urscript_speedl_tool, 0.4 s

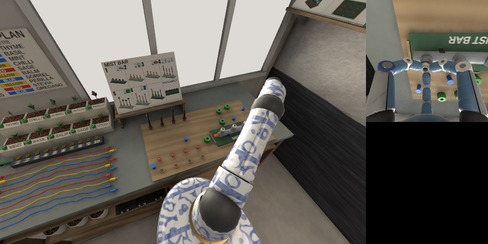R 459 666 609, 6 100 0, -98 6 18, 17, tips 0 -20 133, 12 7 132, -14 7 133. Base. Camera 1515, 0 75 66, 100 0 0

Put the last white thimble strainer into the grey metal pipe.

speedl(in_tool([0.000, 0.003, 0.014, 0.00, 0.00, 0.00]), a=5)
rq_move(232)
set_thumb([0.000, 0.000, 0.000])
set_index([0.000, 0.000, 0.000])
set_middle([0.000, 0.000, 0.000])
set_base([0.000, 0.000, 0.000])
